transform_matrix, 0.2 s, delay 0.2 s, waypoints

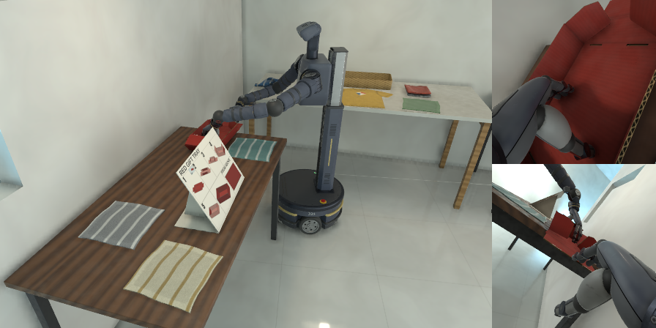R 537 -49 767, 18 63 -75, 22 72 66, 85, tips 15 -3 125, 21 95 127, 4 98 126, -12 99 121, -27 98 105. L 646 318 795, 2 -2 -100, -62 79 -3, 96, tips 16 10 123, 21 -105 125, 4 -106 125, -13 -107 121, -28 -104 102. Base. Camera 375 2167 1703, 4 -87 -50, -100 -3 -1
right matrix: -0.958 0.219 0.184 0.537 0.286 0.720 0.633 -0.049 0.006 0.659 -0.752 0.767; gripper: 0.085; thumb: 0.015 -0.003 0.125; index: 0.021 0.095 0.127; middle: 0.004 0.098 0.126; ring: -0.012 0.099 0.121; little: -0.027 0.098 0.105
left matrix: -0.788 -0.615 0.021 0.646 -0.616 0.788 -0.018 0.318 -0.006 -0.027 -1.000 0.795; gripper: 0.096; thumb: 0.016 0.010 0.123; index: 0.021 -0.105 0.125; middle: 0.004 -0.106 0.125; ring: -0.013 -0.107 0.121; little: -0.028 -0.104 0.102
base: 0.000 0.000 0.000

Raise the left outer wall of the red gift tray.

right matrix: -0.958 0.173 0.229 0.539 0.287 0.572 0.768 -0.045 0.002 0.802 -0.598 0.727; gripper: 0.080; thumb: 0.015 -0.002 0.125; index: 0.021 0.101 0.125; middle: 0.004 0.095 0.126; ring: -0.012 0.096 0.121; little: -0.028 0.098 0.105
left matrix: -0.784 -0.621 0.018 0.646 -0.621 0.783 -0.025 0.319 0.001 -0.031 -1.000 0.789; thumb: 0.018 0.008 0.124; index: 0.021 -0.106 0.125; little: -0.028 -0.104 0.103
base: 0.000 0.000 -0.001
